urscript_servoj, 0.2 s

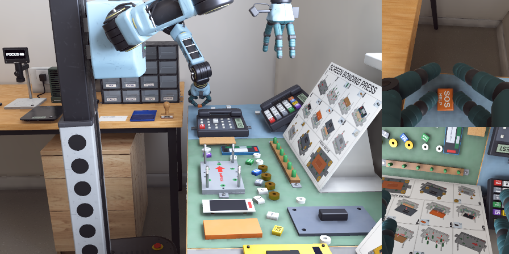R joints 117 41 -102 84 109 -98 -47, 515 -208 329, 0 0 -100, 0 100 0, 112, tips 19 -66 131, 19 66 131, -19 66 131, -19 -66 131. L joints 87 54 -128 117 -129 95 72, 363 368 29, 5 67 -74, 100 -7 0, 12, tips 19 15 131, 19 -13 130, -19 -16 131, -19 16 131. Torso joints 715. Base. Camera 110 -1344 501, 12 94 -33, 99 -13 -2
servoj([2.0365, 0.7070, -1.7749, 1.4701, 1.9093, -1.7091, -0.8203]) # right
rq_move(0) # right
set_thumb([0.019, -0.066, 0.131]) # right
set_index([0.019, 0.066, 0.131]) # right
set_middle([-0.019, 0.066, 0.131]) # right
set_ring([-0.019, -0.066, 0.131]) # right
servoj([1.5127, 0.9391, -2.2391, 2.0497, -2.2492, 1.6620, 1.2528]) # left
rq_move(228) # left
set_thumb([0.019, 0.015, 0.131]) # left
set_index([0.019, -0.013, 0.130]) # left
set_middle([-0.019, -0.016, 0.131]) # left
set_ring([-0.019, 0.016, 0.131]) # left
set_torso([0.715])
set_base([0.000, 0.000, 0.0000])

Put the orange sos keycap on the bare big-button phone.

servoj([2.0369, 0.7085, -1.7749, 1.4716, 1.9092, -1.7090, -0.8202]) # right
servoj([1.5896, 0.9518, -2.1840, 2.1281, -2.1678, 1.7588, 1.2323]) # left
rq_move(224) # left
set_index([0.019, -0.015, 0.131]) # left
set_middle([-0.019, -0.015, 0.132]) # left
set_ring([-0.019, 0.015, 0.131]) # left
